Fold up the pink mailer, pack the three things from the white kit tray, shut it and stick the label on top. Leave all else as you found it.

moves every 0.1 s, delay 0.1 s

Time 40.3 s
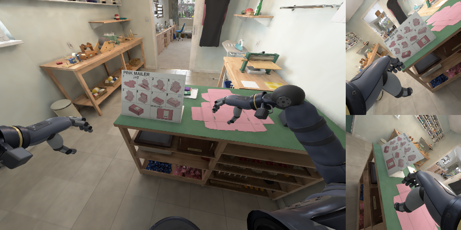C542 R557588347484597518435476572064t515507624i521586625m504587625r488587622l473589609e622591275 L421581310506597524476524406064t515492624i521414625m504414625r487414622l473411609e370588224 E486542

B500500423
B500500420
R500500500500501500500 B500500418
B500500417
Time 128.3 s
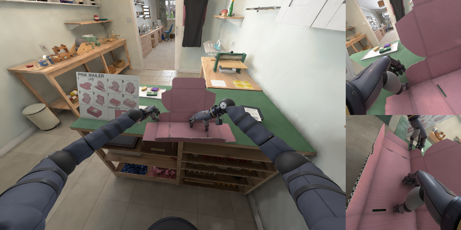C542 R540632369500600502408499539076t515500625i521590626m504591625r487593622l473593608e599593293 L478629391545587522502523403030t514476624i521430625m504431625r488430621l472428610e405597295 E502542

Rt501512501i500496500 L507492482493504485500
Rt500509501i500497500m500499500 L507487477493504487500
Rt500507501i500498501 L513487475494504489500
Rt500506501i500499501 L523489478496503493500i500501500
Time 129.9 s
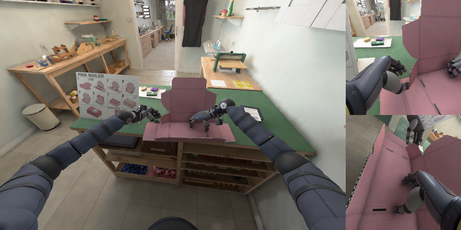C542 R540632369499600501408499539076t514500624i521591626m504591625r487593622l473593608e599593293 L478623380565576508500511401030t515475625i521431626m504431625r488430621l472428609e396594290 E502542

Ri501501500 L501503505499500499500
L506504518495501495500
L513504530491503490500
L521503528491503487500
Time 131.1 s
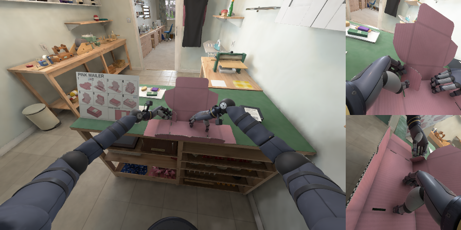C542 R540632370500600502408499539079t515498624i520592625m504591624r487593622l473593608e600593293 L497624388585553498497501400018t516469623i521438624m504434625r488434621l472432610e412600298 E502542

Rt500506501 L506503502t500498500r500506500l500506500
Rt500507501i501499500 L508502502t500494499i500503500m500503500
R502520498t500509501i501497500 L509501503t500497500m500503500r500505500l500504500
Rt500511501m500499501 L508501503t500494498i500503499m500503499
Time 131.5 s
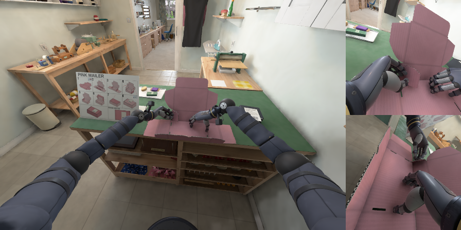C542 R540632370499600502408499539078t515498624i520592626m504591625r487593622l473593608e599593293 L499624387585553498497501400009t516464622i521442624m504438624r488440622l472438610e413600298 E502542

L506502503t500495498i500504499m500503500
Rt500510501 L504502503t500495498i500504499
Rt500509501
Lt500497500i500502500m500501501
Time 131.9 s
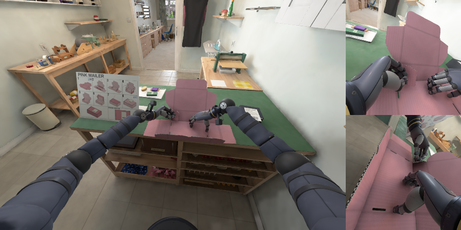C542 R540632370500600502408499539078t515498624i520591625m504591625r487593622l473593608e599593293 L501624388585553498497501400000t516458620i521446623m504443623r488443622l472440610e414600299 E502542

Rt500508501i501498501 Lt500501501i500501500m500500501l500501500
Rm500500501 Lt500498500i500502500m500501500
Ri501499500 Lt500496499i500504499m500501500
Rt500510501i501498500
Rt500512501i501496500m501499500 Lt500499500i500502500
Lt500506502i500499501m500499501
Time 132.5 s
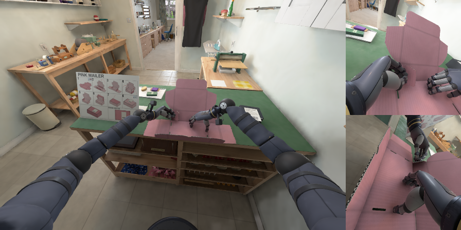C542 R540632370499600502408499539078t515498624i520591625m504591625r487593622l473593608e599593293 L501624388585553498497501400000t515457621i521446624m504445624r488443622l472441610e415600299 E502542

Rt500510501i501497501 Lt500505502
hold
Rt500509501i501498501m500499501 Lt500496499i500502499m500501500
Ri501498500 Lt501490496i499505498m500502499
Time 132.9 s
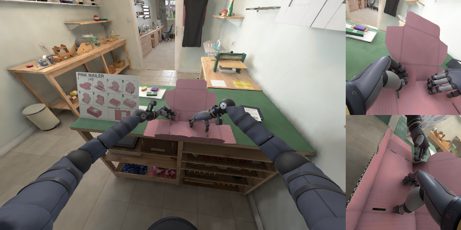C542 R540632370499600502408499539078t515498624i520592626m504591625r487593622l473593608e599593293 L501624388585553498497501400001t515462623i521446625m504444624r488443622l472441610e414600299 E502542

Rt500510501i501497500 L501503504t501491497i499504498
Rt500511501 Lt501495498i500503499m500501500
Lt500504502i500498501m500499502
Rt500510501 L501502503t500506503i501496502m500497502
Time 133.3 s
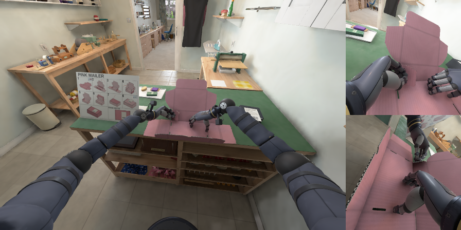C542 R540632370499600502408499539078t515498624i520592625m504591625r487593622l473593608e599593293 L501624388585553498497501400000t515457622i521447624m504446624r488443622l472441610e415600299 E502542

Rt500509501 Lt500503502i500498501m500498501
Lt500503501i500497501m500497501
Ri501498500
Rt500508500 L501502502t500505500i500493500m500495500r500497500l500497500
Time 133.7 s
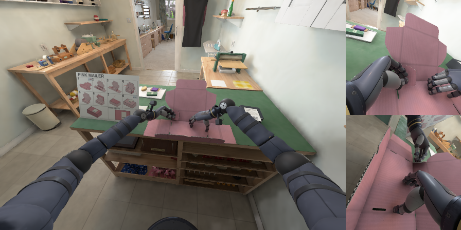C542 R540632370499600502408499539078t515498624i520592625m504591625r487593622l473593608e599593293 L501624388585553498497501400002t515462624i521445625m504444625r488443622l472441610e415600299 E502542

L500503501t500504500i500493500m500495500
Rt500507501i501499501m500500501 L499503499t500506500i500490500m499492500r500495500l500494500
Rt500506501 L497503499m499493500r500496500
Ri501499500m500500501 L495503500t500505500i500491500m500495500r500495500l500495500
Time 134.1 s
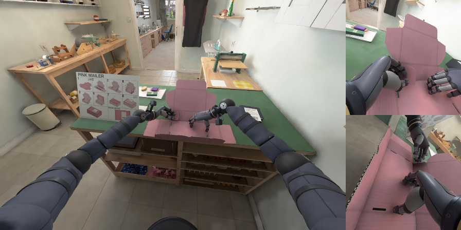C542 R540632370499600502408499539078t515498624i520592625m504591624r487593622l473593608e599593293 L501624387585553498497501400013t515467624i521439625m504439625r488439622l472437610e414600298 E502542

Rt500505501i501500500 L493503501m500498500
L489502501499500501500t500504500i500494500m500499500r500496500l500497500
L480502501499500503500i500496501m500499500r500498500
L469502503500500506500i500497501m500498500r500498500l500498500e480490496
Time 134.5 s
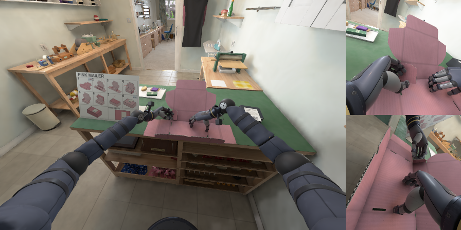C542 R540632370499600502408499539078t515498624i520591625m504591625r487593622l473593608e599593293 L497624386584554498497500400025t515472624i521430625m504434625r488434622l472432610e409600296 E502542

L457502505500500509500i500501500e475485495
L457501506500500510500i500504500
L475501504
L494502503i500503500
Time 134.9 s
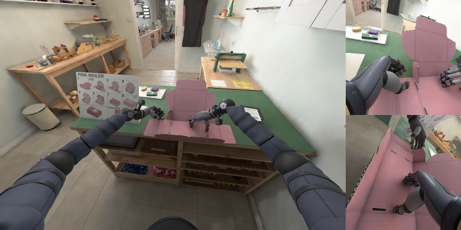C542 R540632370499600502408499539078t515498624i520591625m504591625r487593622l473593608e599593293 L481624387578563499498501400027t515473624i521430625m504432625r488433622l472431610e402595295 E502542

Rt500506501i501500500
hold
L497502495500500502500t501499500r500501500l500501500
L488502476502500505500t501495499i500503499m500501500
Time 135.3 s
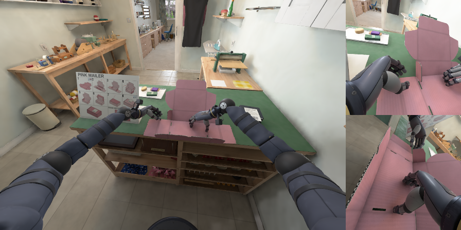C542 R540632370499600502408499539078t515498624i520591625m504591625r487593622l473593608e599593293 L479624387577564498498501400026t515473624i521433625m504432625r488432622l472431610e401595294 E502542

L480501459504500507500t501500500i501500500m501500500r500502500l500502500
L479500451505499507500t500496500i500502500m500501500r500502500
L482500450504499506500t500499501i500503501m500504500r500503500l500503500
L486501449503500505500t500498500i500501500m500501500
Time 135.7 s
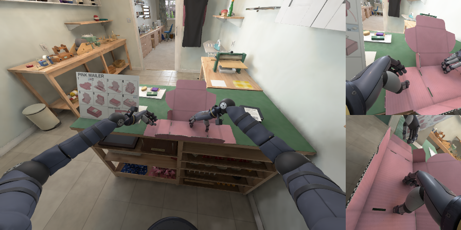C542 R540632370499600502408499539078t515498624i520591625m504591625r487593622l473593608e599593293 L471624368570571504499507400022t515470624i521434625m504433625r488435622l472432610e384592279 E502542

L490501451503501505500t500501500i500501500m500501500l500503500
L494501456502500504500t500499500i500502500r500502500
L498502464501500502500t500494499i500504500m500502500
L501502473t500498500i500503500m500504500
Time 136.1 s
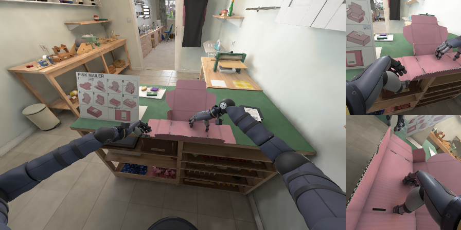C542 R540632370499600502408499539078t515498624i520591625m504591625r487593622l473593608e599593293 L467623350566575507499511401020t515470624i521436625m504435625r488437622l472435610e377590267 E502542

L507503484t500496499i500502499m500502500
L517508495499501496500t500502501i499500500m500501500
L524510506499500494500t500503501i500498500r500499500l500499500
L526506517499500495500e518519517
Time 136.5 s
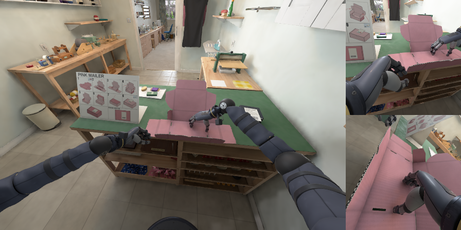C542 R540632370499600502408499539078t515498624i520591625m504591625r487593622l473593608e599593293 L470624341567574508498512401013t515466624i521439625m504437625r488438622l472436610e375591262 E502542

L523500523499500497500t500505500i500496500m500497500r500496500l500496500
L518496523i500496500
L513496518t500506500i500493500m500495500r500494500l501495500
L511497512500500500500t500504500i501493500m500496500r500496500
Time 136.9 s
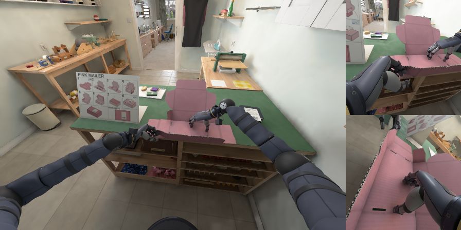C542 R540632370499600502408499539078t515498624i520591625m504591625r487593622l473593608e599593293 L479624348571570507499511401020t515471624i521436625m504435625r488435622l472433610e383598270 E502542

L512498508t500505500i501491501m500494500r500494500l500494500
L517499507t500504500i501492501m500496500
L522501507499501500500i500493501
L527502506497502500500i500496500
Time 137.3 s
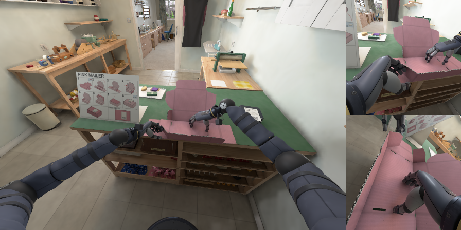C542 R540632370499600502408499539078t515498624i520591625m504591625r487593622l473593608e599593293 L484623351571570507499511401033t515476624i521428625m504429625r488429622l472427610e387601274 E502542

L526502505497502500500t500498500i500500499r500504500l500503500
L521502504498502500500t500493499i500504499m500501500r500504500
L516503503t501488498i500507499m500502499r500505500l500505500
L515503500t501486497i500508499m500504499
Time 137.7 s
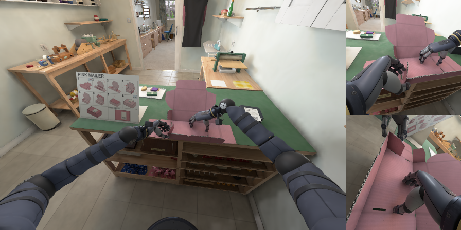C542 R540632370499600502408499539078t515498624i520591625m504591625r487593622l473593608e599593293 L494623352571570503496508400033t515476624i521426625m504429625r488431622l472428610e395604280 E502542

L516503497t501492498i500505499m500502499
L516503495t501496499i500503500m500501500r500501500l500502500
L506503497i500502500
L486503501t500503501i500500501e486491496
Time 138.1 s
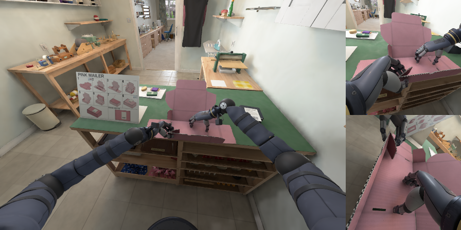C542 R540632370499600502408499539078t515498624i520591625m504591625r487593622l473593608e599593293 L500623350571570503496508400020t515467622i521432624m504432624r488433622l472431610e399607281 E502542

L466503505t500502501i500501500m500501500r500502500l500501500
L454501507t500501500
Rt500507500 L451500506t500499500r500498500l500498500
L451498505t500505501i500500501m500500501
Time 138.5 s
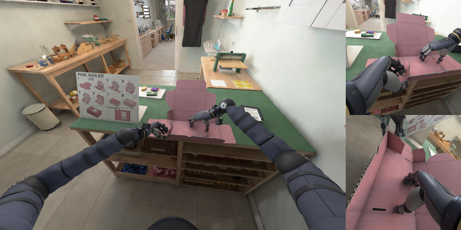C542 R540632370499600502408499539078t515498624i520591625m504591625r487593622l473593608e599593293 L486623351571570503496508400021t515469623i521433625m504432624r488435622l472433610e386598275 E502542

Rt500506501 L458498505m500500501
L477499504
Rt500505501
hold
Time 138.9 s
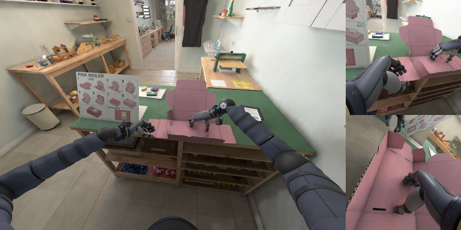C542 R540632370499600502408499539078t515498624i520591625m504591625r487593622l473593608e600593293 L472622351571570503496508400026t515473624i521433626m504432625r488432622l472430610e379591270 E502542

hold
hold
Rt500505500i501500500
Le503506498
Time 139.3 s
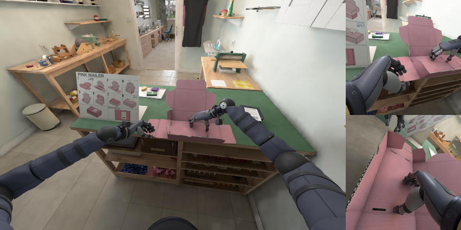C542 R540632370499600502408499539078t515498624i520591625m504591625r487593622l473593608e599593293 L472622351571570503496508400026t515474624i521433626m504432625r488432622l472430610e379591270 E502542

Rm500501501 Le507516494
Le511524491
Rt500504501 Le514528490
Le517528490
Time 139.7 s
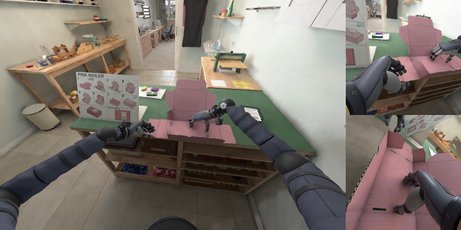C542 R540632370499600502408499539079t515498624i520592625m504591624r487593622l473593608e599593293 L472622351571570503496508400026t515474624i521433626m504432625r488432622l472430610e381597268 E502542

Le519529490
Le522529491
Le526530491
Le529529491
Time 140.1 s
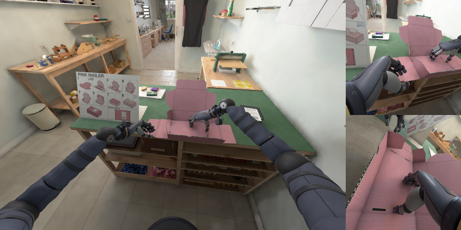C542 R540632370499600502408499539078t515498624i520591625m504591625r487593622l473593608e599593293 L472622351571570503496508400026t515474624i521433626m504432625r488432622l472430610e392612262 E502542

Le523521494
hold
hold
L498502502505504504500t500503500i500498500m500498500r500498500l500497500
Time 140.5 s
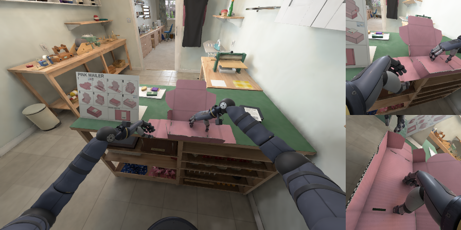C542 R540632370499600502408499539078t515498624i520591625m504591625r487593622l473593608e599593293 L472622351571570503496508400026t515474624i521433626m504432625r488432622l472430610e397617261 E502542

L495501500511508507500t500504500i500496500m500496500r500496500l500496500
L494501500514509508500t500506500i500495500m500495500r500495500l500494500
L495501500514509509500t500503500m500497500r500497500l500497500
L496501500514509509500t500505500i500495500m500495500r500495500l500495500
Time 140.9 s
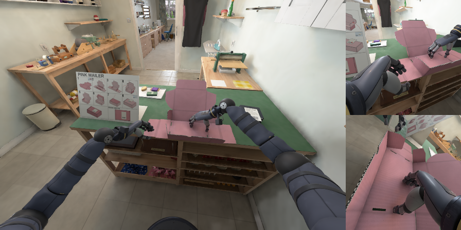C542 R540632370499600502408499539078t515498624i520591625m504591625r487593622l473593608e599593293 L470622350565576507484523404035t515478624i521428626m504428625r488428622l472426610e394615259 E502542

L496501500514509508500i500497500m500497500r500497500
L496501500514509508500t500506500i500494500m500494500r500494500l500494500
L496501500514509509500t500503500i500497500m500497500r500497500l500497499
L496502499514508509500t500506500i500494500m500494500r500494500l500494499
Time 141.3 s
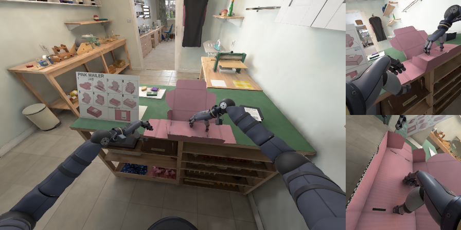C542 R540632370499600502408499539078t515498624i520591625m504591625r487593622l473593608e599593293 L467622350556581516468539414045t515483624i521423626m504423625r488423622l472420610e389611258 E502542

L497502499514508509500t500503500i500497500m500497500r500497500l500497500
L497502500514508509500t500507500i500494500m500494500r500494500l501496500
L497502501514508509500t500503500i500497500m500497500r500497500
L498502500513507508500t500507500i500494500m500494500r500494500l501497500
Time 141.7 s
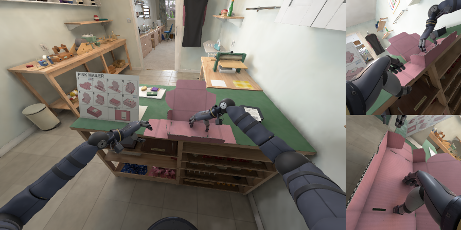C542 R540632370499600502408499539078t515498624i520591625m504591625r487593622l473593608e599593293 L465622349547584528452551429056t515488624i521418626m504418625r488417622l472416609e385607256 E502542

L499502500512506508500t500503500i500497500m500497500r500497500l500496500
L499502501511505507500t500506500i500494500m500494500r500494500l500496500
L499503501510504507500i500497500m500497500r500497500l500498500
L500503501508503506500t500505500i500496500m500496500r500496500l500496499
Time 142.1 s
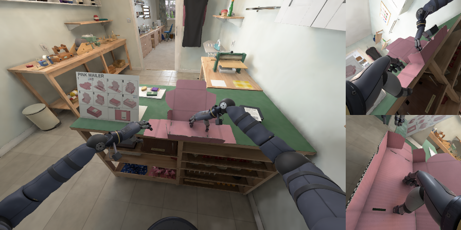C542 R540632370499600502408499539078t515498624i520591625m504591625r487593622l473593608e599593293 L464622348541582539440557443067t515494624i521412626m504412625r487412622l473411609e381604255 E502542

L501503502507503505500i500497500m500497500r500497500l500496498
L501504502506502504500m500497500r500497500
L500504502505501504500t500502500i500498500r500498500
L501504502504501503500l499497499
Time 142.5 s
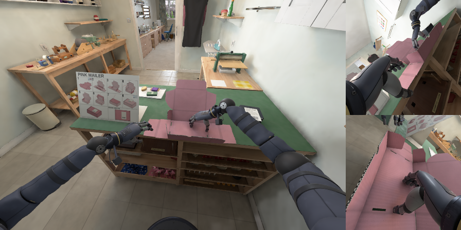C542 R540632370499600502408499539078t515498624i520591625m504591625r487593622l473593608e599593293 L464623348536581547434558451074t515498624i521409626m504408625r487408622l473409609e380603254 E502542

L502506504503500502500
L505518510501498501500
L509529517500497500500e520522504
L512525522
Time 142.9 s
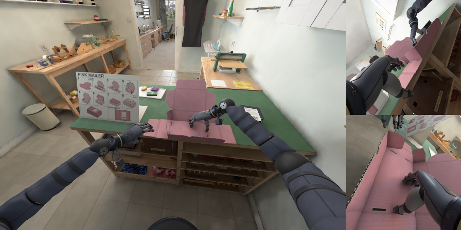C542 R540632370500600502408499539078t515498624i520591625m504591625r487593622l473593608e599593293 L465630351533580551434558452076t515499624i521408626m504408625r487408622l472406608e384608254 E502542

L513513524500499500500
L511505524
L510503521
L506500515
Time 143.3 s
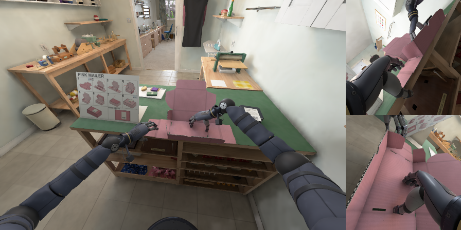C542 R540632370499600502408499539078t515498624i520591625m504591625r487593622l473593608e599593293 L470633360533579551434558452076t515499624i521408626m504408625r487408622l472406608e391612261 E502542

L503497508
L501493504
L501490504
L501490506
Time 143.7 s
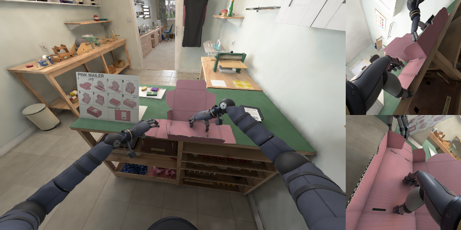C542 R540632370499600502408499539078t515498624i520591625m504591625r487593622l473593608e599593293 L470630361533579551434558452076t515499624i521408626m504408625r487408622l472406608e392612263 E502542

L502491508499500501500
L503490511499502501500t500499500
L504488513499505501500
L505483513498508502500t498496501
